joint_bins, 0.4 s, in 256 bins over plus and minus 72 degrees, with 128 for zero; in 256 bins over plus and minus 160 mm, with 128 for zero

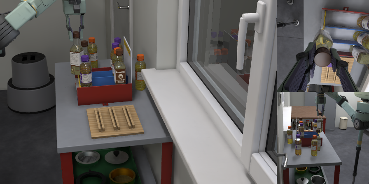R joints 93 111 -56 108 123 -112 -52, 539 -199 268, 0 0 -100, 99 -16 0, 27. Torso joints 612. Base. Camera 61 -1822 816, 38 82 -43, 91 -42 0

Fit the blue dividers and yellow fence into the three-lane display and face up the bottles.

123 130 123 121 125 130 81 40 129 128 128 128
